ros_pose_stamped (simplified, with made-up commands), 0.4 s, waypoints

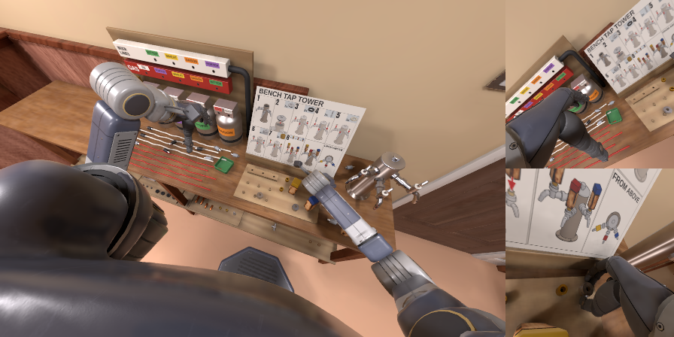R 513 -138 806, 0 0 -100, 82 -57 0, 30, tips 15 24 124, 23 70 126, 7 69 126, -10 40 66, -22 39 60. L 382 296 1131, 0 0 -100, -100 0 0, 96, tips 15 12 123, 21 -106 124, 4 -106 125, -13 -107 122, -28 -104 102. Base. Camera 98 24 1507, 50 18 -85, 33 -94 0
right_pose: {position: {x: 0.5129, y: -0.1377, z: 0.8063}, orientation: {x: 0.886, y: 0.463, z: 0.002, w: 0.001}}
right_gripper: {position: 0.0303}
right_thumb: {thumb_x: 0.0154, thumb_y: 0.0239, thumb_z: 0.1243}
right_index: {index_x: 0.0234, index_y: 0.0698, index_z: 0.1255}
right_middle: {middle_x: 0.0065, middle_y: 0.0688, middle_z: 0.1256}
right_ring: {ring_x: -0.0099, ring_y: 0.0400, ring_z: 0.0662}
right_little: {little_x: -0.0216, little_y: 0.0390, little_z: 0.0598}
left_pose: {position: {x: 0.3818, y: 0.2957, z: 1.1305}, orientation: {x: 0.707, y: -0.707, z: 0.000, w: 0.001}}
left_gripper: {position: 0.0960}
left_thumb: {thumb_x: 0.0150, thumb_y: 0.0120, thumb_z: 0.1231}
left_index: {index_x: 0.0211, index_y: -0.1057, index_z: 0.1242}
left_middle: {middle_x: 0.0040, middle_y: -0.1062, middle_z: 0.1253}
left_ring: {ring_x: -0.0125, ring_y: -0.1069, ring_z: 0.1215}
left_little: {little_x: -0.0281, little_y: -0.1044, little_z: 0.1022}
base: {forward: 0.0000, left: 0.0000, turn_left: 0.000}

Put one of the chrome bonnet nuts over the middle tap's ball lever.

right_pose: {position: {x: 0.5129, y: -0.1377, z: 0.8062}, orientation: {x: 0.886, y: 0.463, z: 0.002, w: 0.001}}
right_gripper: {position: 0.0105}
right_thumb: {thumb_x: 0.0154, thumb_y: 0.0251, thumb_z: 0.1244}
right_index: {index_x: 0.0235, index_y: 0.0631, index_z: 0.1255}
right_middle: {middle_x: 0.0066, middle_y: 0.0647, middle_z: 0.1254}
right_ring: {ring_x: -0.0099, ring_y: 0.0405, ring_z: 0.0662}
right_little: {little_x: -0.0211, little_y: 0.0392, little_z: 0.0591}
left_pose: {position: {x: 0.3818, y: 0.2957, z: 1.1305}, orientation: {x: 0.707, y: -0.707, z: -0.001, w: 0.001}}
base: {forward: 0.0000, left: 0.0002, turn_left: 0.000}
